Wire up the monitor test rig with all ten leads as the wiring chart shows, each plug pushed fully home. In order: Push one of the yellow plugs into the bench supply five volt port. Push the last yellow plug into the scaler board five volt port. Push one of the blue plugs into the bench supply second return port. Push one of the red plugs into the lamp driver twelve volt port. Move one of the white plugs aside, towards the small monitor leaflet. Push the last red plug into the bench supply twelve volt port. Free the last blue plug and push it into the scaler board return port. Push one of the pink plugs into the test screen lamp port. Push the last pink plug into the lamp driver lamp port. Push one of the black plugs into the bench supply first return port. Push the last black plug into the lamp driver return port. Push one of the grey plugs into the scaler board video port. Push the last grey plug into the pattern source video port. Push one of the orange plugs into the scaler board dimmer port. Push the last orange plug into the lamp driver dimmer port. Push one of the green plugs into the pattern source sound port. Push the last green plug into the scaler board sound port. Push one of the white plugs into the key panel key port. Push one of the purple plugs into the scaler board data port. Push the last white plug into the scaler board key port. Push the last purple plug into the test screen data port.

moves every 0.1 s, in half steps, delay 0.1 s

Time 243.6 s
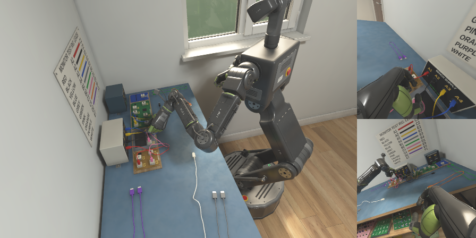C540 R554691546487550414401500515009t518530606i518564608m507543574r490540566l479539559e656694586 L445692464430567522520490597009t518470607i517435608m506456574r490460566l479461560e517674415

L525508579481566506500e502464472
L510516590479564502500e480464491
L503520600478564497500e463470508
L497524608477562491500
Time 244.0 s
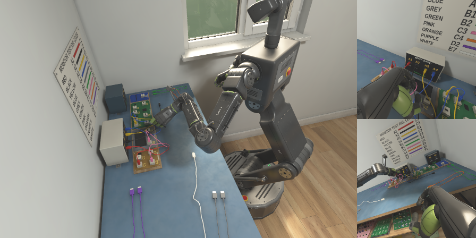C540 R554691546487550414401500515009t518530606i518564608m507543574r490540566l479539559e656694586 L450694482444571543564504577009t518470607i517435608m506456574r490460566l479461560e518666409

L496526617479560488500
L495526621485554487500
L498528624488546486500
L498530624491538489500
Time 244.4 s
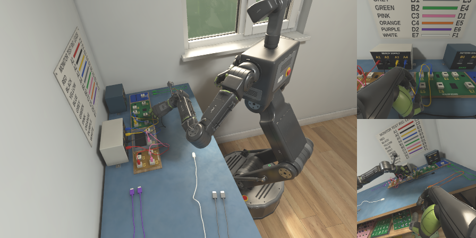C540 R554691546487550414401500515009t518530606i518564608m507543574r490540566l479539559e656694586 L451701507470581551590505544009t518470607i517435608m506456574r490460566l479461560e509668418

L498532624494532491500
L499538619497524493500
L501542609499518494500e488536592
L501542589498512496500
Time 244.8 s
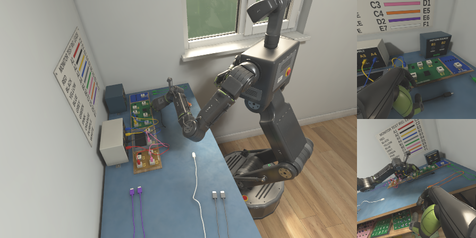C540 R554691546487550414401500515009t518530606i518564608m507543574r490540566l479539559e656694586 L451709532487584552597500524009t518470607i517435608m506456574r490460566l479461560e504679438

L501534564498508499500
L502520536
hold
hold
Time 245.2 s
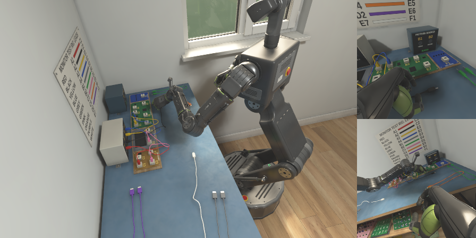C540 R554692546487550414401500515009t518530606i518564608m507543574r490540566l479539559e656694586 L451716544491585552598499518009t518470607i517435608m506456574r490460566l479461560e504684450

hold
hold
hold
L502498501
L500498500
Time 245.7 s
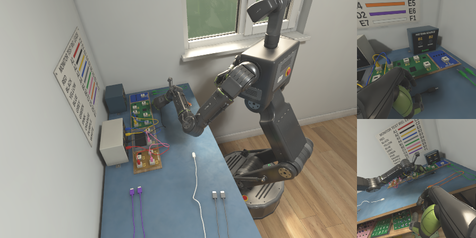C540 R554692546487550414401500515009t518530606i518564608m507543574r490540566l479539559e656694586 L451716544491585552598499519009t518470607i517435608m506456574r490460566l479461560e504684451

hold
L501498498
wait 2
L497508522500502500500
L490518545500504500500
L490532552500504500500
